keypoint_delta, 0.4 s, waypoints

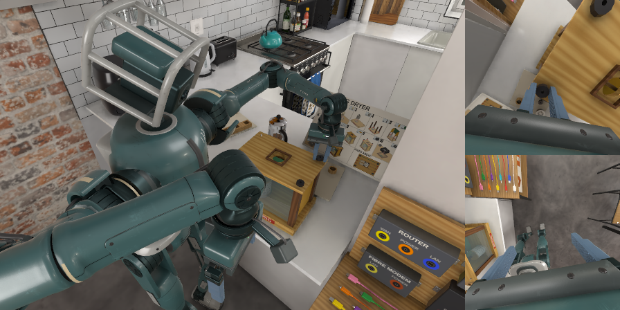R 3 461 248, 0 100 0, -46 0 -89, 110. L 306 642 742, 0 100 -1, -95 0 32, 25. Base. Camera 899, 0 65 76, 100 0 0

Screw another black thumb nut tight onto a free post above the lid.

R500500500 L499500500531500522471500481
